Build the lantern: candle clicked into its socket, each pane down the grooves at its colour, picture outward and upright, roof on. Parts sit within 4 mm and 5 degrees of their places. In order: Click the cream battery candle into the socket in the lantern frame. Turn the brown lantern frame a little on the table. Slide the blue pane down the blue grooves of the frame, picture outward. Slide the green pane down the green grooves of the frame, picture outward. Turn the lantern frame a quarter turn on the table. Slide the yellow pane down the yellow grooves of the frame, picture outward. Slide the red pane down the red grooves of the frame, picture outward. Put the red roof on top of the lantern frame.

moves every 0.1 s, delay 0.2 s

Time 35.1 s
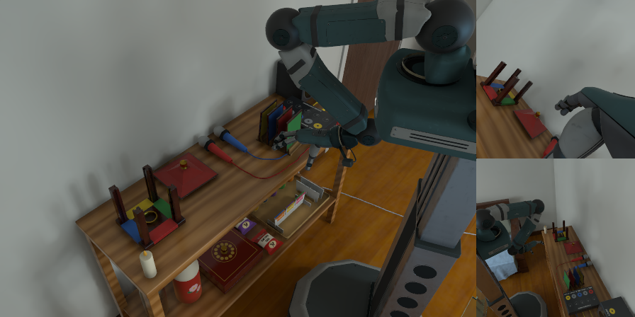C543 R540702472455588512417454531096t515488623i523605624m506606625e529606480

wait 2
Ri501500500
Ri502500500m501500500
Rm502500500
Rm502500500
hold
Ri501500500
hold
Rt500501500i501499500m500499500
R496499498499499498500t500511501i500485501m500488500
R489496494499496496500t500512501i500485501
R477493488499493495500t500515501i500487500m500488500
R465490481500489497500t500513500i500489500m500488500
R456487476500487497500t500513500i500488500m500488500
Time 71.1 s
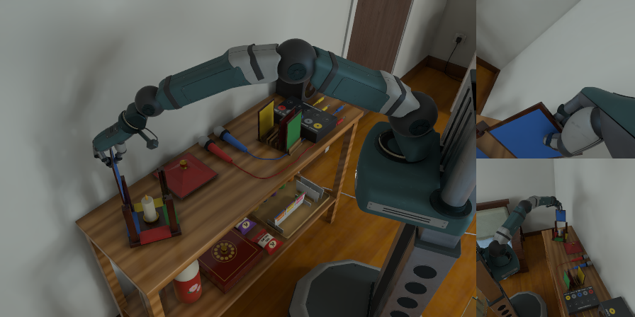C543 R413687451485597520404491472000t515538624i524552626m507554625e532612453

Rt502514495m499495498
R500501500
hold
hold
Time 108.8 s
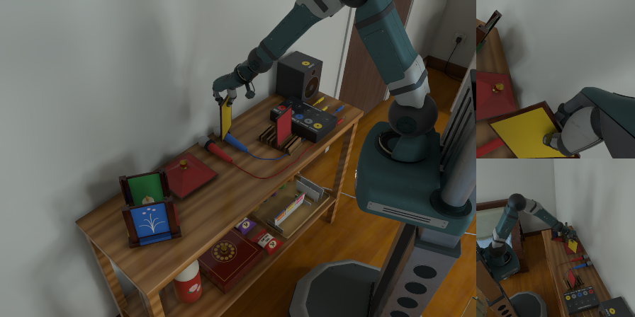C543 R486694527501597524403495525000t515539624i524554626m506554626e568580480

R460492459500490500500
R460492459500490500500
R460492459499491500500
R460492458499491501500
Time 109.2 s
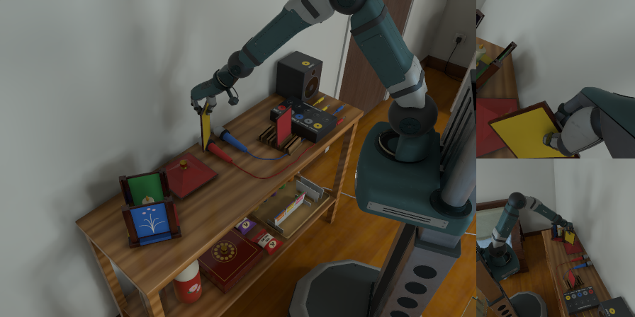C543 R470690511498597524401495511000t515539624i524554626m506554626e562581474

R460492458499491501500
R459491458499492501500
R460492459499492500500
R460494459500492500500
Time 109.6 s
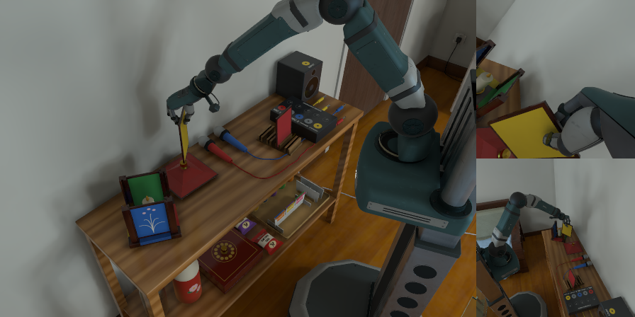C543 R454687494495597522400495499000t515539624i524554626m506554626e556585469

R460496459500492501500
R460497459499493501500
R460499459499493500500
R460500459499493500500
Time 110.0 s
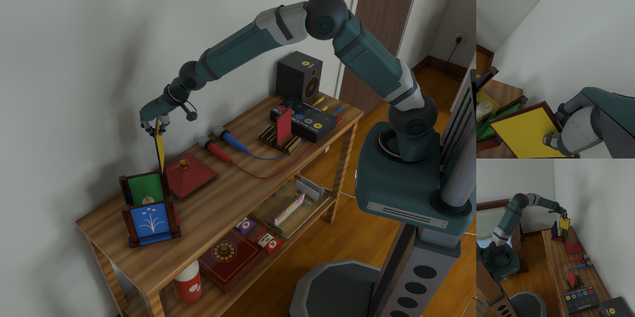C543 R438685478493597521401495488000t515539624i524554626m506554626e548591463

R461500460500494501500
R463500461499494501500
R469500467499495501500
R478500476
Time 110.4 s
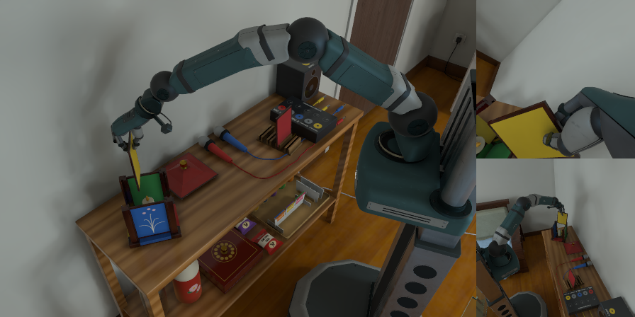C543 R420685459491598520403495478000t515539624i524554626m506554626e536606456

R487499487500498501500
R495499494
hold
hold
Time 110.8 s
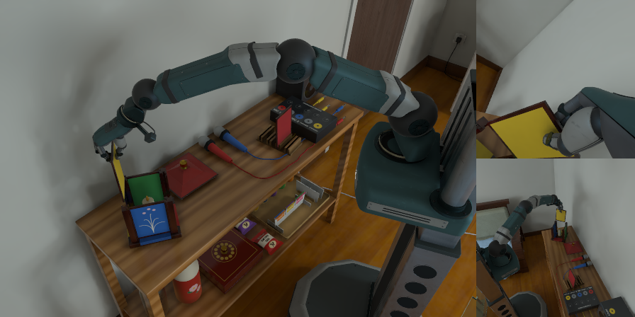C543 R414685453490598519403495475000t515539624i524554626m506554626e532613454

hold
R500502500501499501500
R499504500502498501500
R499504500502497501500
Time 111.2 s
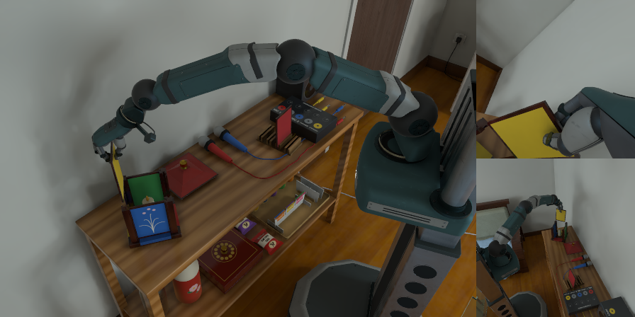C543 R414685453490598519403495474000t515539624i524554626m506554626e532613453

R499504501502497501500
hold
hold
hold
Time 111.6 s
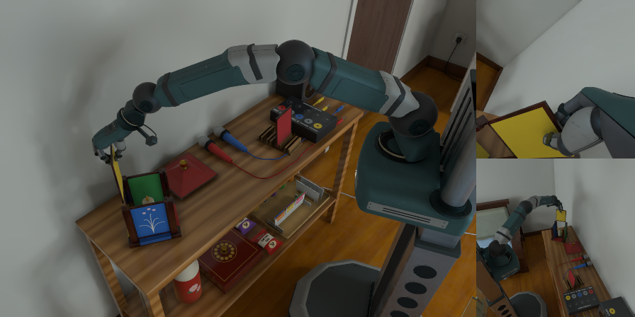C543 R413687453487597522405494471000t515539624i524554626m506554626e532613453

R501500500500499500500
R501501500501499500500
R500503500
R500506500
R500507500
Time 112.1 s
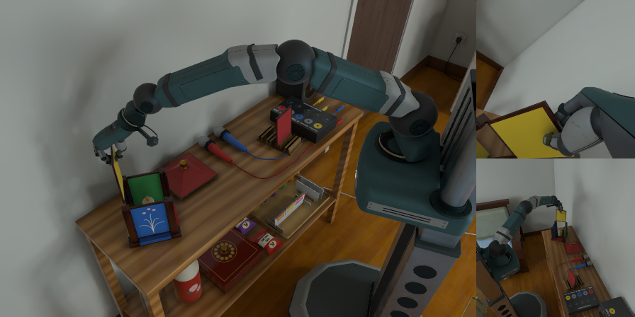C543 R413687453487597523405494470000t515539624i524554626m506554626e532613453

R500507500
hold
R500501500
hold
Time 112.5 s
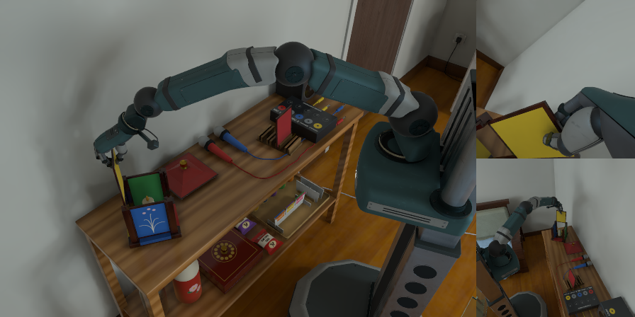C543 R413690453487597523405494470000t515539624i524554626m506554626e531614453

hold
R500504499t502513496i499493498
R501510499t502512497m499493497
R501516499t501511497i499494498
R501519498t501511497m499494497
R501524498t501510497i498495498
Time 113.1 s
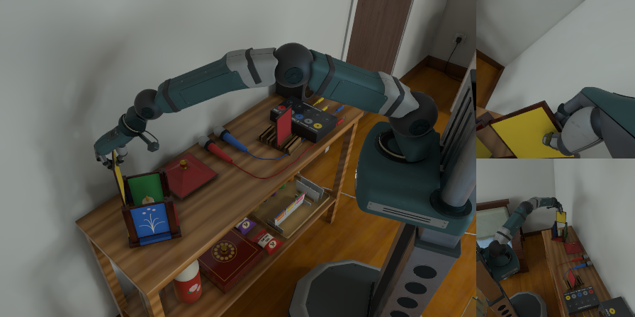C543 R413692452487597523405494470000t516538624i525553626m506553626e531615453

R500529497
R500534498500499500500m500495498
R501538498
R501540499
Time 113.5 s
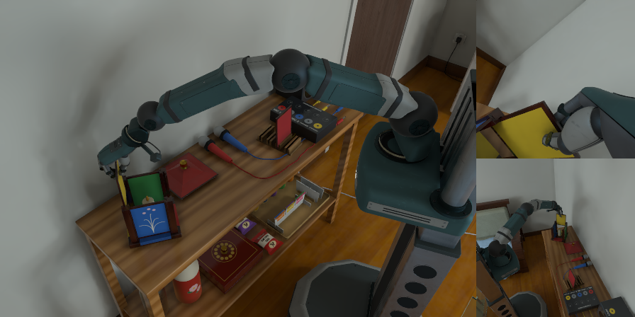C543 R413701452487597522405494470000t515538625i524554626m506553626e529619453

R500538499
R500532499t501509497
R500526499
R500517500
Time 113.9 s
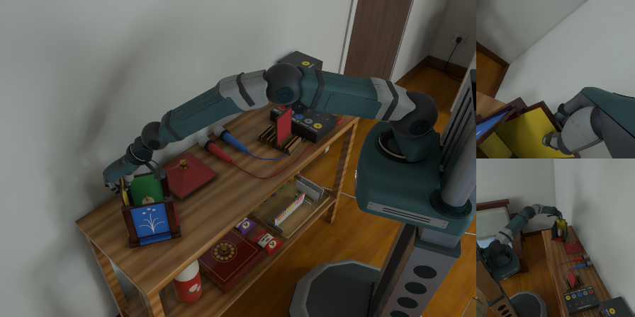C543 R414717451487597523405495469001t515538625i524554626m506553626e526629453

R500511500
R500505500
R501502500
hold
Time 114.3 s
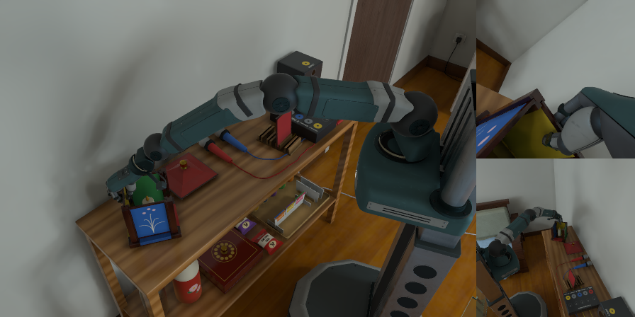C543 R413725451487597523405494469001t515538625i524554626m506553626e525634453

hold
Rt501507498i499496499m500497498
Rt500502499i500499499m500499499
Rt500499500i500501500m500501500
Rt500497500i500503500m500503500
R500501500t500495500i500505500m500505500
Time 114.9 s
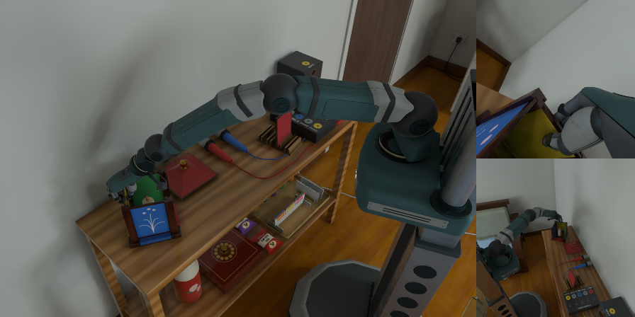C543 R414726451487597523405494469002t515537625i524554626m506554626e525634453

Rt500488500i500514500m500514500
Rt500492500i500511500m500511500
Ri500507500m500507500
hold
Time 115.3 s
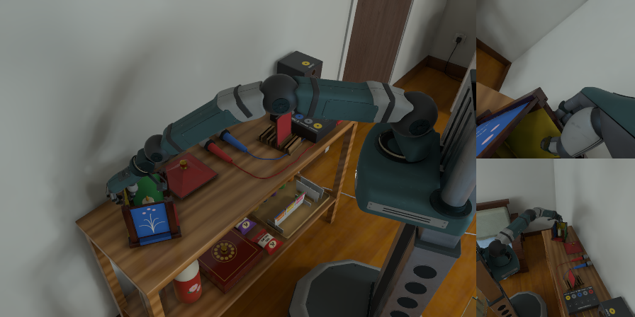C543 R414726451487597522405494469018t515529625i524563626m506563626e525635453

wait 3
R500492500
R500482500
R501468501500501500500
R504459504498503499500t500502500i500498500m500499500
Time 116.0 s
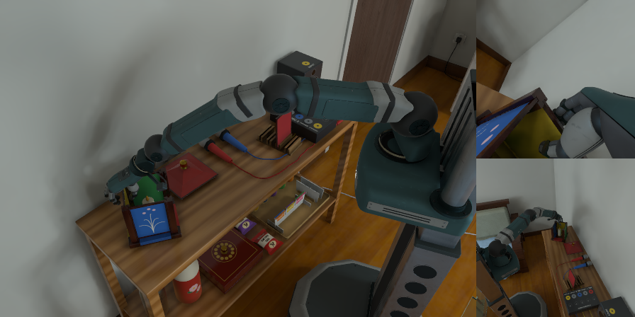C543 R414725451487597522405494469025t515527625i524567626m506567626e525634453

R513463512494509496500t501512497i499493498m500495498
R523475522489517492500t500504500i500496500m500496500
R533491532484525489500t501514496i499493498m500493498
R540502537482531487500t500497501i500501501m500501501
